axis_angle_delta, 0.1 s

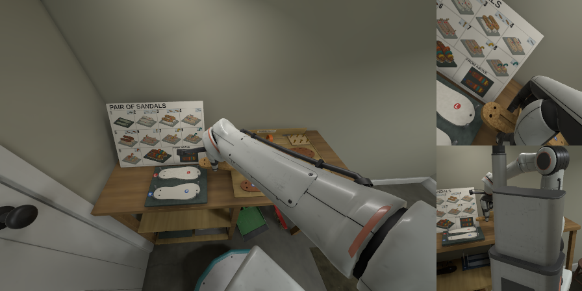R 272 487 896, 1 0 -100, 69 72 1, 28, tips 22 32 177, 21 100 178, 9 64 89, -15 60 80, -31 60 72. Base. Head 43 46. Camera -1 213 1395, 51 47 -72, 68 -73 0

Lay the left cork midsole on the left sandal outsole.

position: -3.9 3.6 -0.1; rotation: 0.49 0.85 0.21 0.6; gripper: 1.3; thumb: 0.2 2.8 -0.7; index: 0.3 -2.7 -0.7; middle: 0.0 0.0 0.0; ring: 0.0 0.0 0.0; little: 0.1 0.0 0.0
base: 0.0 0.0 0.0
